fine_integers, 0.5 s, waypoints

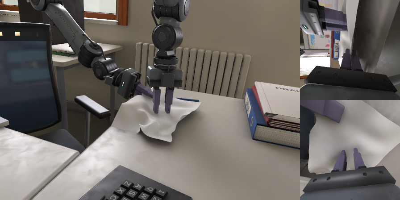R 487 -209 24, 0 -6 -100, 100 -3 0, 25. L 481 -106 20, 74 -59 -31, -24 20 -95, 6. Base. Camera 304 -808 291, 22 91 -36, 98 -21 7
48719,-20877,2413,22228,21646,-629,2483,48060,-10595,2022,-9546,19814,-14307,620,0,0,0

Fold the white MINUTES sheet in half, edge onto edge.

48657,-25975,1413,22201,21640,-595,5320,48190,-10521,2051,-9539,19806,-14315,0,-7,13,4
